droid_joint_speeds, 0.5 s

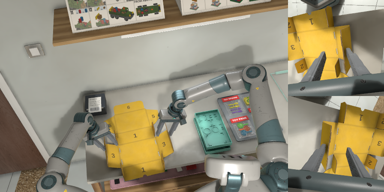R joints 105 28 -115 104 -79 51 -97, 603 -40 128, 6 31 -95, 19 93 31, 61. L joints 88 45 -91 86 104 -78 28, 659 243 128, -6 -31 -95, 19 93 -31, 60. Torso joints 670. Base. Camera -237 334 1473, 63 -21 -75, -40 -91 -7

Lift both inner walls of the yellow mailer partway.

[-0.02, -0.10, 0.03, -0.07, 0.00, 0.01, 0.04, 0.53, -0.01, -0.05, 0.01, 0.07, -0.03, 0.02, 0.12, 0.53, 0.000, 0.000, 0.000, 0.000]
